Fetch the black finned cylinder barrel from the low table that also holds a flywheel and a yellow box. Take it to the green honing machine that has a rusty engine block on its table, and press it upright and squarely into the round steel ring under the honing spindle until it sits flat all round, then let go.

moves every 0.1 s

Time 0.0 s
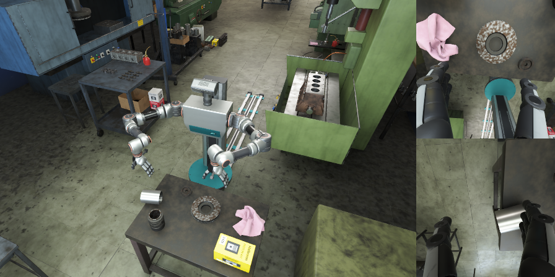C540 R379818538500600500594500466126t500425645i523574647m500574647r477574647e349771618 L507793495500600500406500534126t500576645i523426647m500426647r477426647e580748531

hold
B501500494
B505500479
B509500464
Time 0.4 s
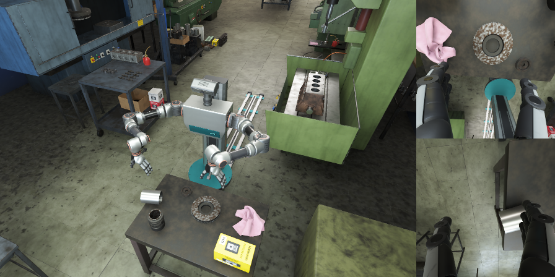C540 R374818542500600500593500462126t500425645i523574647m500574647r477574647e347771621 L500793493500600500407500538126t500576645i523426647m500426647r477426647e576748529

B511500457
B509500463
B505500480
hold
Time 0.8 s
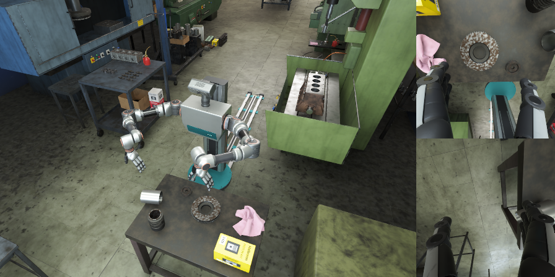C540 R362818551500600500589500454126t500425645i523574647m500574647r477574647e343771634 L483794491500600500411500546126t500576645i523426647m500426647r477426647e561748518

hold
hold
hold
hold
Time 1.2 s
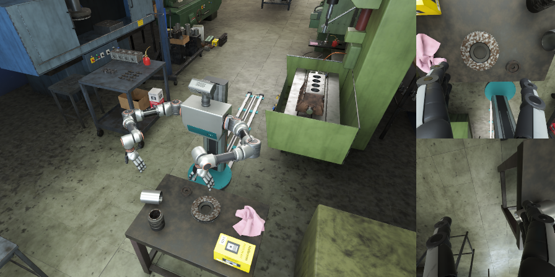C540 R363818550500600500589500454126t500425645i523574647m500574647r477574647e343771633 L484793491500600500411500545126t500576645i523426647m500426647r477426647e562748518

hold
L492504497497502502500
L482508494494503504500
L471513490493504505500
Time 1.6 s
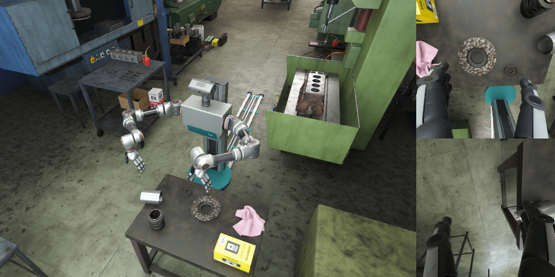C540 R363818550500600500589500454126t500425645i523574647m500574647r477574647e343771633 L479796489496600495412499548126t500576645i523426647m500426647r477426647e560749517

L463516487492504506500
L458519485491504506500
L456520484491505506500
L456520484490505507500
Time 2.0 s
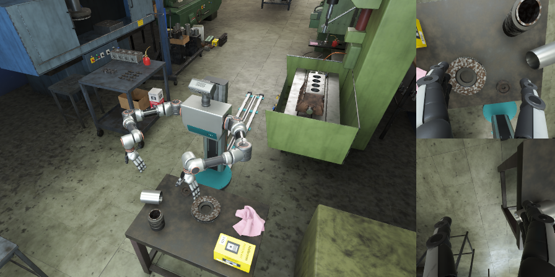C540 R363818550500600500589500454126t500425645i523574647m500574647r477574647e343771633 L460804482487598483416498555126t500576645i523426647m500426647r477426647e549753516

L455520483490505508500
L456520484490505507500
L456520484490505507500
L455521483490505507500
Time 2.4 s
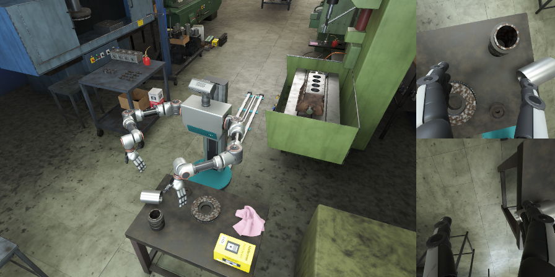C540 R363818550500600500589500454126t500425645i523574647m500574647r477574647e343771633 L440813475476593472421498561126t500576645i523426647m500426647r477426647e536758515

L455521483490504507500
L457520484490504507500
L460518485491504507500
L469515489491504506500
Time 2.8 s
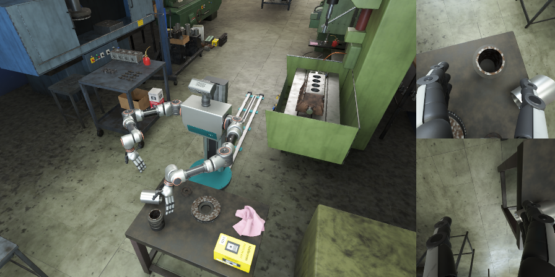C540 R363818550500600500589500454126t500425645i523574647m500574647r477574647e343771633 L422821468465586462425499566126t500576645i523426647m500426647r477426647e521766517

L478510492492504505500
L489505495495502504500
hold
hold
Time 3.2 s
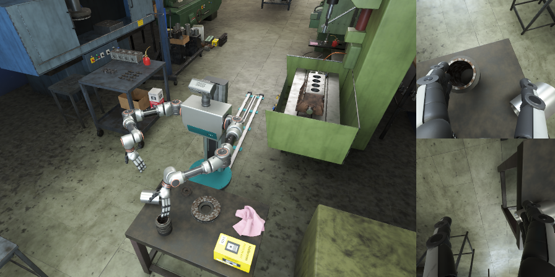C540 R363818550500600500589500454126t500425645i523574647m500574647r477574647e343771633 L417823467461582458427500568126t500576645i523426647m500426647r477426647e518768518

hold
L506500494
L514500487t500497500i500503500m500503500r500503500
L523501479t500495500i500505500m500505500r500505500
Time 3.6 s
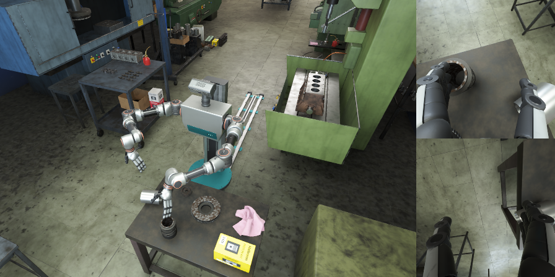C540 R363818550500600500589500454126t500425645i523574647m500574647r477574647e343771633 L422823463461582458427500568126t500574645i523428647m500428647r477428647e521769517

L527505474t500495500i500505500m500505500r500505500
L519521477t500496500i500504500m500504500r500504500
L509536483t500496500i500504500m500504500r500504500
L501541490i500504500m500504500r500504500
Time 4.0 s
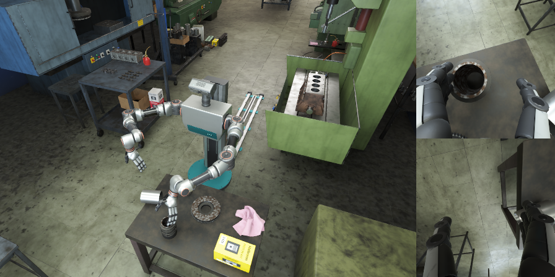C540 R363818551500600500589500454126t500425645i523574647m500574647r477574647e343771633 L428830455462581456427502568117t500568645i523434647m500434647r477427644e524773516

L499549493501500500500t500497500i500504500m500504500r500509502
L499553492t500497500i500504500m500504500r500515505
L498547494i500504500m500504500r500523511
L495539500t500498499i500505500m500504499r500525514
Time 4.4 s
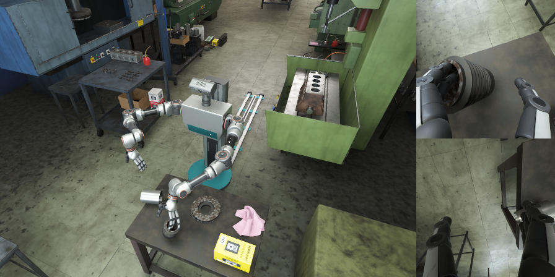C540 R364818551500600499589500455126t500425645i523574647m500574647r477574647e343771633 L430837451469581450427513567109t500565645i523430644m500439647r477400630e519776518

R498504496 L498502499502500501500t500503500i500501502m500495500r500533516
Li500506504r500541519
Lt500503500m500494500r500538514
Li500501501m500491499r500534509
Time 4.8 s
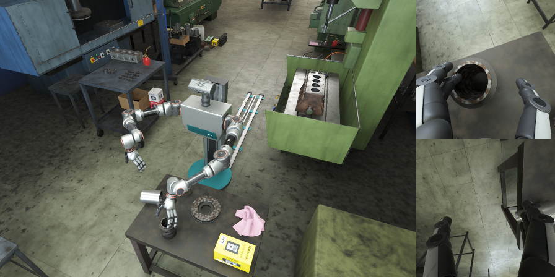C540 R363818551500600500589500454126t500425645i523574647m500574647r477574647e343772633 L428835452471581449427516567102t500568645i523434647m500448649r477424643e518774518

Li500500499m500484497r500532507
L500506498m500478495r500531506
L499505499m500472494r500531506
L500504499i500499500m500469493r500532506
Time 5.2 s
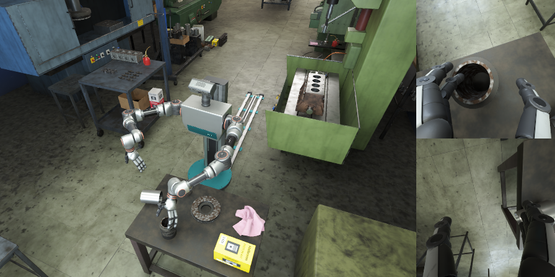C540 R363818551500600500589500454126t500425645i523574647m500574647r477574647e343772633 L429835452469581450427513567099t500568645i523434646m500451650r477427644e519774518

L500504500m500466491r500533506
L500503500m500462489r500535506
L500502500m500460487r500536506
Li500501500m500458485r500539505
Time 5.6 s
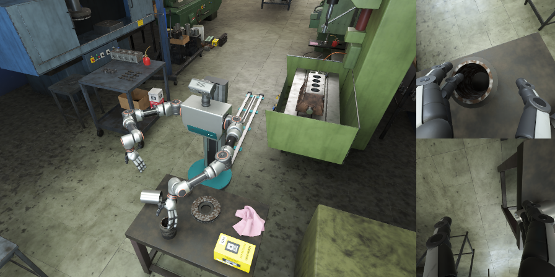C540 R363818551500600500589500454126t500425645i523574647m500574647r477574647e343772633 L429835452468581451427512567101t500568645i523433647m500450650r477426644e520774518

L500496499502499503500t500505500i500496500m500454483r500535508
L501488499504499504500t500507500i500494500m500448479r500533510
L506478498504500505500t500507499i500494500m500447477r500533510
L514469496503500505500t500504500m500448476r500535510
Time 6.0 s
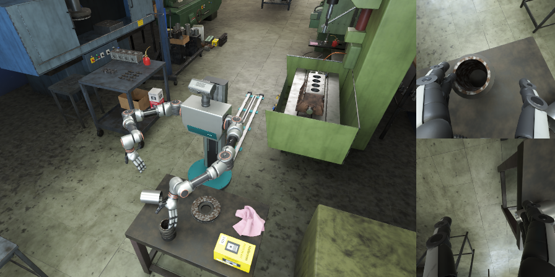C540 R363819550500600500589500454126t500425645i523574647m500574647r477574647e343772633 L431829451464582455426505567126t500575645i523427646m500417642r477436650e523773517

L519474496504500505500
L520490496504500504500m500510506r500499500
L515500496503500503500m500521514r500480496
Lm500523514r500476494
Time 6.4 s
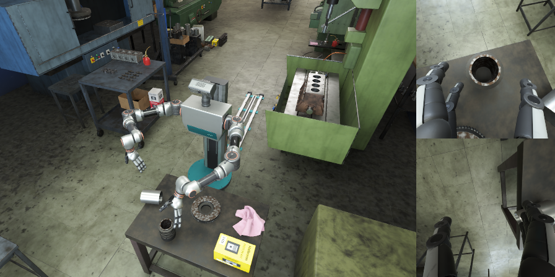C540 R363819550500600500589500454126t500425645i523574647m500574647r477574647e343772633 L438825450460582459426497567126t500576645i523426646m500414640r477443653e533772515

L501499500m500516508r500479493
Lr500487495
L500500500
L499505497m500502501
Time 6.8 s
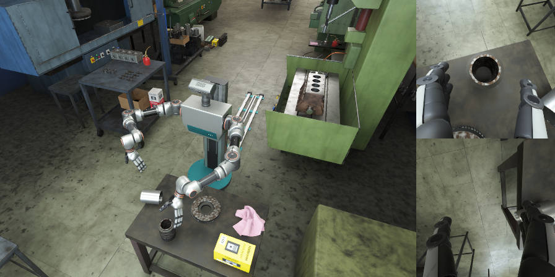C540 R363818550500600500589500454126t500425645i523574647m500574647r477574647e343771633 L438825450460582459426497568126t500576645i523426646m500426646r477427647e533772515

L497510493499501499500t500499500i500501500m500502501r500499500
L495519491t500494500i500505500m500506501r500504500
L494529490t500495500i500505500
L494533491i500505500m500505500r500504500
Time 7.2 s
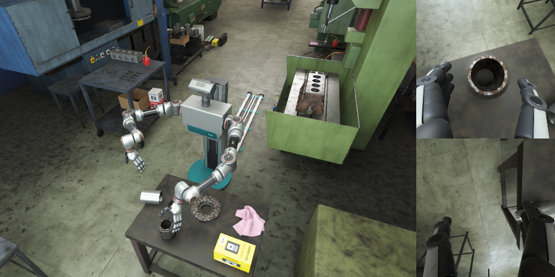C540 R363818550500600500589500454126t500425645i523574647m500574647r477574647e343771633 L435835446460582459427498568122t500571645i523431647m500431647r477431647e528777516

L495532493499500499500t500497500i500505500m500504500r500504500
L496526496t500497500i500505500m500504500
L497519498t500497500i500505500m500504500r500504500
L499512498499500500500t500497499i500504499m500504499r500503499
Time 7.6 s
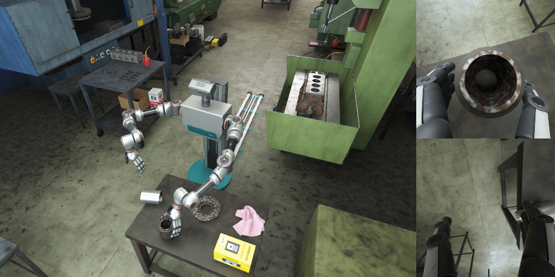C540 R363818550500600500589500454126t500425645i523574647m500574647r477574647e343771633 L434845444461582459427500568114t500568646i523438647m500437647r477436647e522784518

Lt500497499i500504499m500503499r500503499
Lt500497500i500505500m500504500r500504500
Lt500496500i500506500m500505500r500505500
Lt500496500i500506500m500505500r500505500
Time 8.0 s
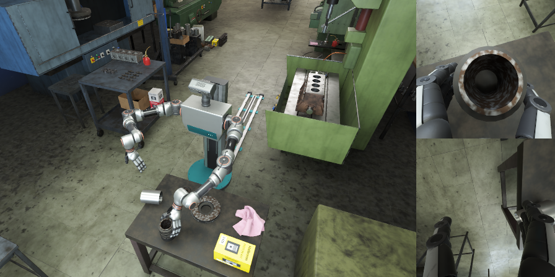C540 R363818550500600500589500454126t500425645i523574647m500574647r477574647e343771633 L434845444461582458427500569105t500564645i523444646m500442647r477441647e522785518

Lt500496500i500506500m500505500r500505500
Lt500496500i500506500m500505500r500505500
Lt500496500i500506501m500505500r500505500
Lt500501500i500506500m500505500r500505500
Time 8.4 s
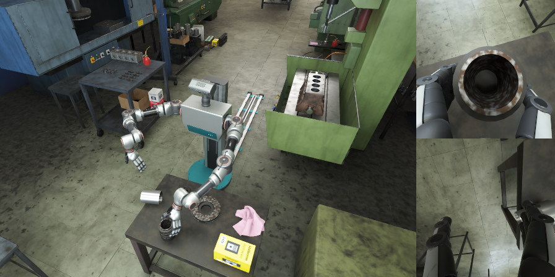C540 R363819550500600500589500454126t500425645i523574647m500574647r477574647e343772633 L434845444461582458427500569096t500561645i523451647m500448646r477446647e522785518

Lt500501500i500506500m500505500r500505500
Li500505500m500505500r500505500
Li500505500m500505500r500505500
Li500501500m500501500r500505500
Lr500505500
Lr500505500
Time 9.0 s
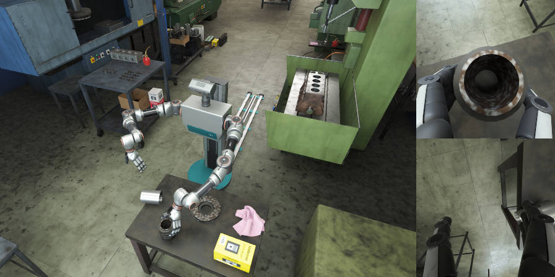C540 R363819550500600500589500454126t500425645i523574647m500574647r477574647e343772633 L434845444461582458427500568095t500563645i523455646m500451646r477454647e522785518

Lt500494500r500501500
Lt500482501i500506500m500506500r500505500
Lt500473500i500511500m500511500r500510500
Lt500468499i500515499m500516500r500515499
Lt500470499i500516499
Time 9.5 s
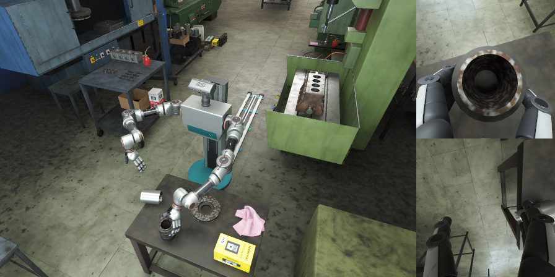C540 R363819550500600500589500454126t500425645i523574647m500574647r477574647e343772633 L433846444461582458427501568090t500558645i523455646m500451646r477454647e521785518

Lt500472499m500517499r500516499
hold
L501498499
L501497499
L501495500
L501493500
L501490499
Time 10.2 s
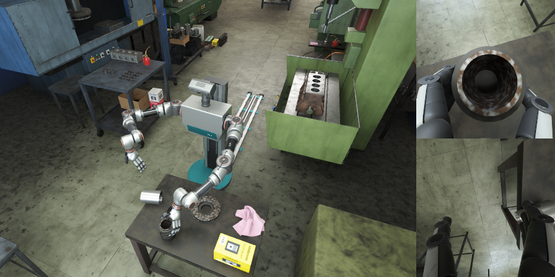C540 R363819550500600500589500454126t500425645i523574647m500574647r477574647e343772633 L433845444462582458427501569090t500558644i523455647m500451646r477454647e521784518

L501486500
L500481501
L500475502
L502467503500500501500
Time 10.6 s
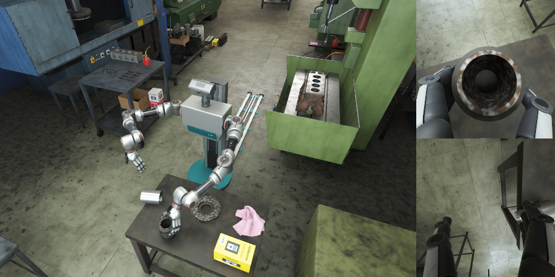C540 R363819550500600500589500454126t500425645i523574647m500574647r477574647e343771633 L434841443461582458427500568089t500558644i523455647m500451646r477454647e522782518

L502459502
L502451501500499501500t500471499i500514499m500515500r500514499
L503446505
L506443510500498500500
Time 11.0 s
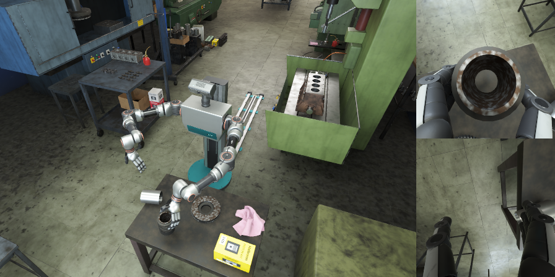C540 R363819550500600500589500454126t500425645i523574647m500574647r477574647e343771633 L434823444461582458426500568090t500557644i523454647m500450647r477454647e526772516

L512450520500498500500
L520462532500498500500
L526476540
L528487544500498500500
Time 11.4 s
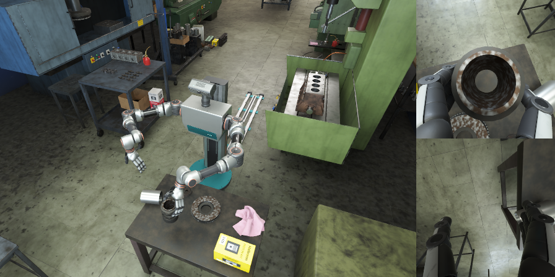C540 R363819550500600500589500454126t500425645i523574647m500574647r477574647e343772633 L442808456462582457424500565089t500557644i523454647m500450647r477454647e540762514

L529494546
L529496547501498500500e539488503
L529496547e534490504
L529495547501498500500e532493505
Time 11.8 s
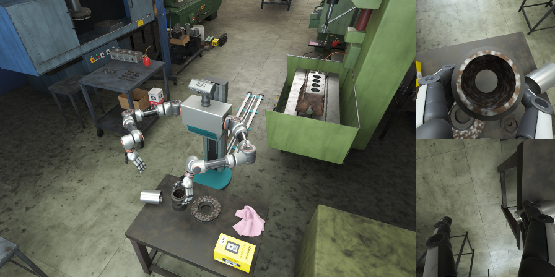C540 R363819550500600500589500454126t500425645i523574647m500574647r477574647e343771633 L454808475464582455422500563089t500557644i523454647m500450647r477454647e558757515

L529496546501498500500e530494506
L528496546501498500500e528493507
L528496546e525492508
L529496546501498500500e524494508
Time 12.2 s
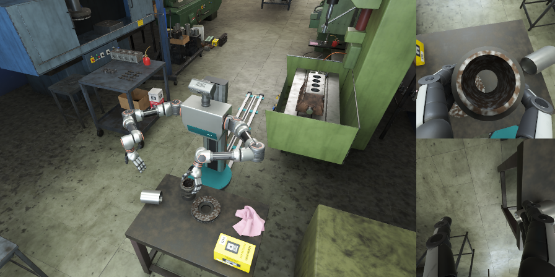C540 R363819550500600500589500454126t500425645i523574647m500574647r477574647e343772633 L467808495465582454421500561089t500557644i523454647m500450647r477454647e570755518

L529496546e522496508
L527496544500498500500e519497507
L523496537e513495507
L517496527501499499500e509495505
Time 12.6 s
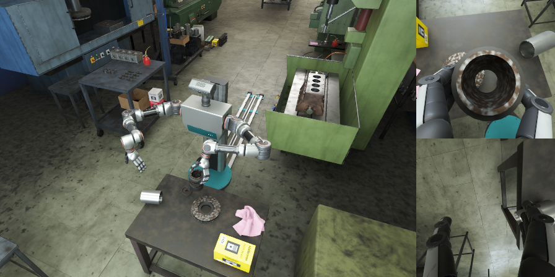C540 R363819550500600500589500454126t500425645i523574647m500574647r477574647e343771633 L478808513466581453419499558089t500557644i523454647m500450647r477454647e579753521

L510496517501499499500e505499502
L504496507e501499501
Le499497501
hold
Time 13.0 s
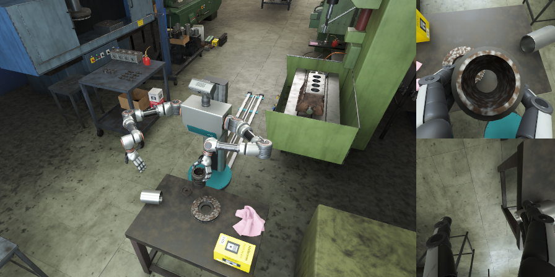C540 R363819550500600500589500454126t500425645i523574647m500574647r477574647e343771633 L481808516467582453418500558089t500557644i523454647m500450647r477454647e580753522

hold
B498500500
B495500501
B490499501
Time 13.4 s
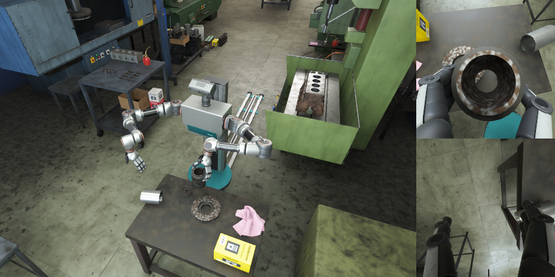C540 R364819551500600500589500455126t500425645i523574647m500574647r477574647e344771634 L481809517467582454418500558089t500557644i523454647m500450647r477454647e580753523

B485498501
B480498502
B475498502
B470497502
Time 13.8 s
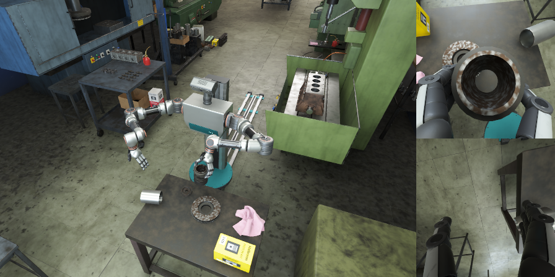C540 R367819558500600500589500455126t500425645i523574647m500574647r477574647e347771641 L485809525467582453418500557089t500557644i523454647m500450647r477454647e584753531

B466497503
B462497503
B458496503
B453496504
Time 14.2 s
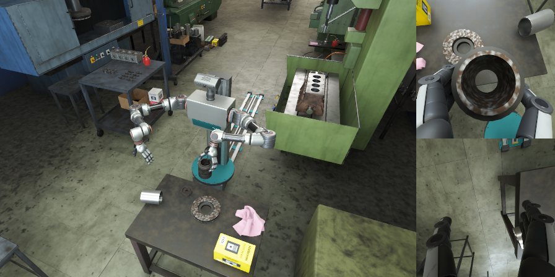C540 R374819572500600500590500456126t500425645i523574647m500574647r477574647e353771655 L492809540468582453417500556089t500557644i523454647m500450647r477454647e591753547

B449496504
B446496504
B443495504
B440495505
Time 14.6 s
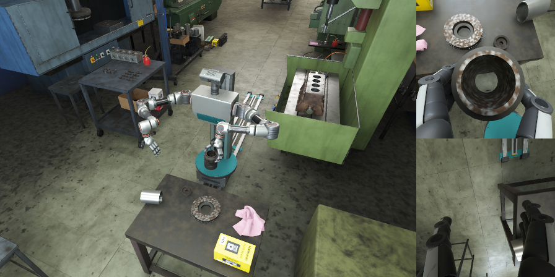C540 R384819593500600500590500457126t500425645i523574647m500574647r477574647e362771675 L503809562468582453417500555089t500557644i523454647m500450647r477454647e601753570

B437496505
B435496505
B433496506
B431496506
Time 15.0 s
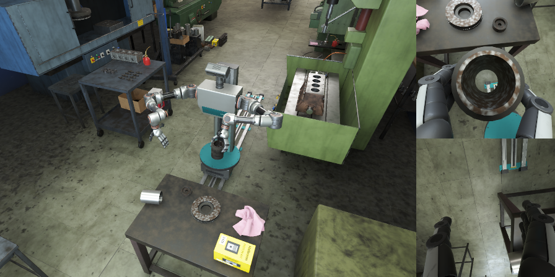C540 R397819617500600500591500458126t500425645i523574647m500574647r477574647e373771700 L516809589469582452416500554089t500557644i523454647m500450647r477454647e614753598

B429496505
B427496505
B426497506
B426497506
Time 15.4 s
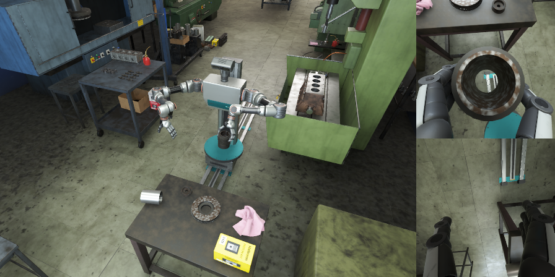C540 R410819645500600500592500460126t500425645i523574647m500574647r477574647e385771727 L530808619470582452415500553089t500557644i523454647m500450647r477454647e628753630

B427497506
B427498506
B427498506
B428498506
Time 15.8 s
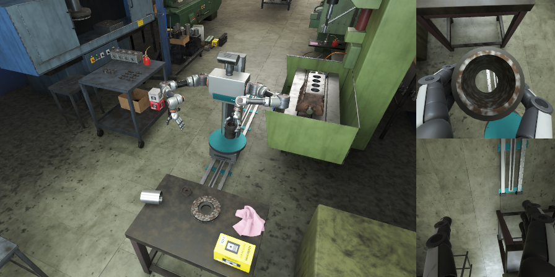C540 R424819673500600500592500462126t500425645i523574647m500574647r477574647e398771754 L544809649471582451414500551089t500557644i523454647m500450647r477454647e642753662

B429499505
B431499505
B433499505
B435500506
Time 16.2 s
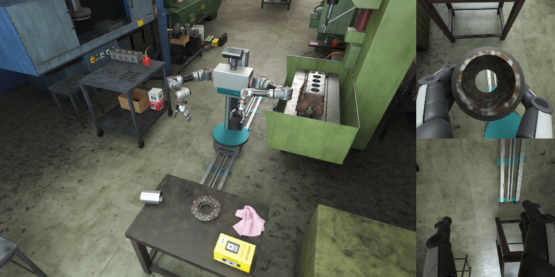C540 R437819700500600500593500463126t500425645i523574647m500574647r477574647e409771780 L557808677472582451413500550089t500557644i523454647m500450647r477454647e655753692

B437500505
B440500505
B443500504
B447501504
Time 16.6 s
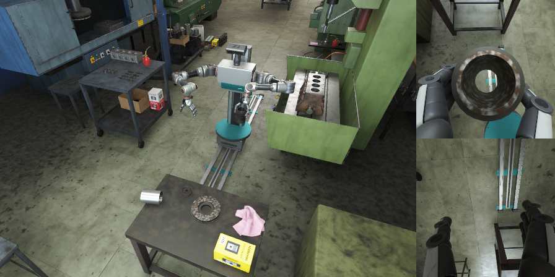C540 R449819723500600500594500465126t500425645i523574647m500574647r477574647e420771803 L569808702472582450412500548089t500557644i523454647m500450647r477454647e667753718

B450501504
B454500504
B458501503
B462501503
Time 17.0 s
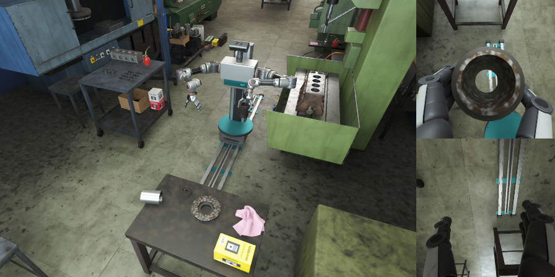C540 R457819741500600500594500466126t500425645i523574647m500574647r477574647e428771821 L578808722473582450412500547089t500557644i523454647m500450647r477454647e676753739

B467501503
B471501502
B476500502
B481500502
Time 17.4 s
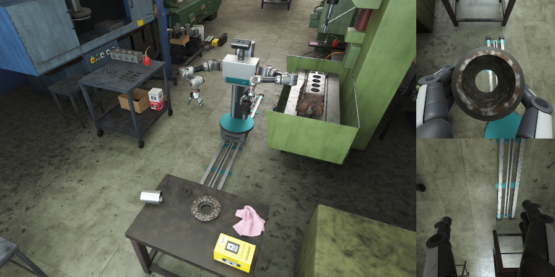C540 R463819752500600500594500466126t500425645i523574647m500574647r477574647e433771832 L584808734473582450412500547089t500557644i523454647m500450647r477454647e682753752

B486501501
B490501500
hold
B498500503
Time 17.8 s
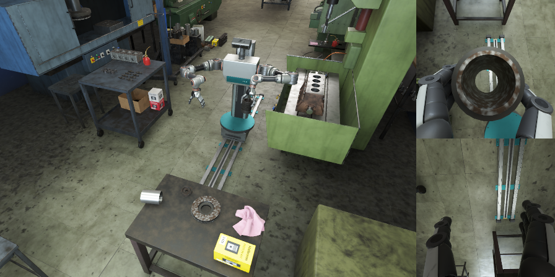C540 R465818756500600500594500467126t500425645i523574647m500574647r477574647e435771836 L586808738473582450411500546089t500557644i523454647m500450647r477454647e684753756

B495500509
B490500517
B486501524
B481501532
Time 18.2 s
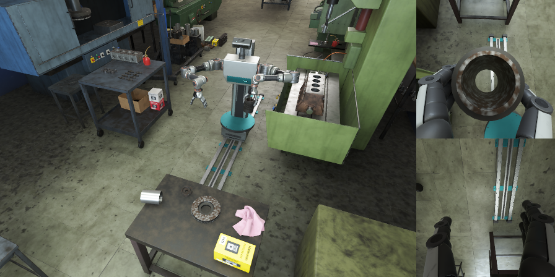C540 R472819754500600500596500471126t500425645i523574647m500574647r477574647e438771832 L594809741476582448409500542089t500557644i523454647m500450647r477454647e690753764

B477502539
B472503546
B468504552
B464507558
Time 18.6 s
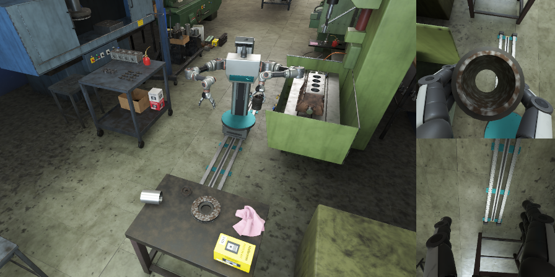C540 R494819750500600500599500484126t500425645i523574647m500574647r477574647e450771823 L617809755483582446404500529089t500557644i523454647m500450647r477454647e709753791

B460509563
B457511567
B455515572
B453519576
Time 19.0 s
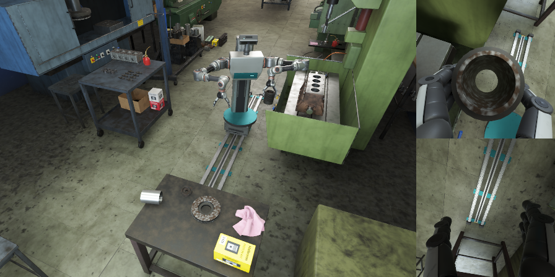C540 R532819752500600500600500505126t500425645i523574647m500574647r477574647e474771814 L651809781495582443400500509089t500557644i523454647m500450647r477454647e734753835

B451522578
B451525580
B452529582
B454532582
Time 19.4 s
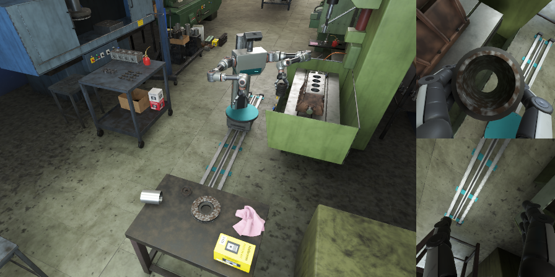C540 R581819763500600500596500529126t500425645i523574647m500574647r477574647e509771809 L689808821509582444401500485089t500557644i523454647m500450647r477454647e756753894

B456535582
B459537581
B463538579
B467539577
